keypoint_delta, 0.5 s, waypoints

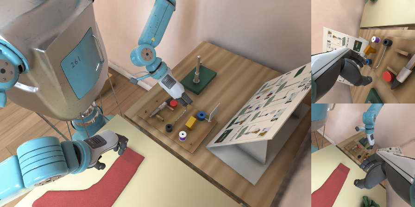R -155 530 231, 0 100 0, 65 0 76, 41, tips 15 19 124, 24 74 126, 6 75 125. L 54 634 507, 36 88 30, -61 -1 79, 42, tips 15 -18 124, 24 -75 126, 7 -75 125. Base. Camera 1507, -5 79 60, 100 7 0

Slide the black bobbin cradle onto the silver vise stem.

R500500500497500496503501503t500500500i500500500m500500500 L442523437535504473494503443t500500500i500500500m500500500
